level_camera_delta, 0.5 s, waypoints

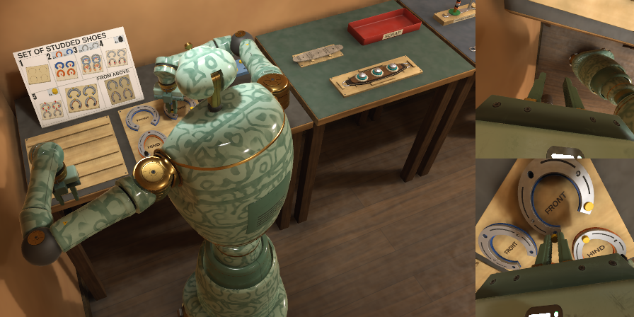R -272 1251 1299, -1 100 0, 99 1 -12, 13. L -546 1178 825, 1 100 0, 92 -1 38, 35. Base. Camera 1303, -1 77 64, 100 1 0

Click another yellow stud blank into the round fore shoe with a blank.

R501503501500500500487 L500500500 B500500500
